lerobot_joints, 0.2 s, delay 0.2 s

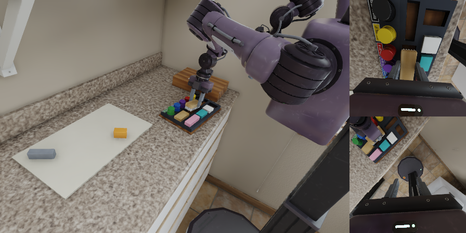R joints 151 31 -110 143 -54 41 -131, 267 -81 291, 0 0 -100, -39 -92 0, 48. L joints 98 -7 -122 71 -71 18 88, 485 -10 67, -3 17 -98, -98 -19 0, 39. Torso joints 866. Base. Camera -37 670 577, 56 -59 -59, -65 -75 13
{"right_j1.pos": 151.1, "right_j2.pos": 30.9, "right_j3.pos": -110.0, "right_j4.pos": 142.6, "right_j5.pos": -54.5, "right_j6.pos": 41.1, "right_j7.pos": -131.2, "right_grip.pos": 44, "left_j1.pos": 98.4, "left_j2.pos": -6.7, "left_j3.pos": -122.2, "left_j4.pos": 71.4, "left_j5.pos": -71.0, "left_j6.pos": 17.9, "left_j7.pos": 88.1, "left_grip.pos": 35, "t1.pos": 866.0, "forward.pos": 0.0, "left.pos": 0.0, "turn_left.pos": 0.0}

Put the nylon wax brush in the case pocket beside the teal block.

{"right_j1.pos": 151.0, "right_j2.pos": 30.8, "right_j3.pos": -109.9, "right_j4.pos": 142.5, "right_j5.pos": -54.4, "right_j6.pos": 41.1, "right_j7.pos": -131.1, "right_grip.pos": 44, "left_j1.pos": 97.5, "left_j2.pos": 4.1, "left_j3.pos": -118.8, "left_j4.pos": 81.5, "left_j5.pos": -62.3, "left_j6.pos": 11.2, "left_j7.pos": 89.1, "left_grip.pos": 0, "t1.pos": 866.0, "forward.pos": 0.0, "left.pos": 0.0, "turn_left.pos": 0.0}
